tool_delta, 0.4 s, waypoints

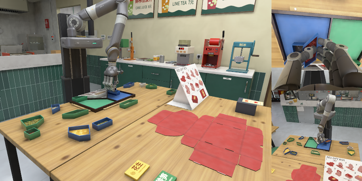R -177 363 1288, -3 100 -5, -58 -6 -81, 0, tips 0 -11 175, 30 10 178, 0 10 178, -30 9 178. Base. Camera 448, 1 28 96, 100 -2 0

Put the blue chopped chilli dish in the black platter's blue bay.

R500497516t500516492i500492497m500493497r500490496 B500500500
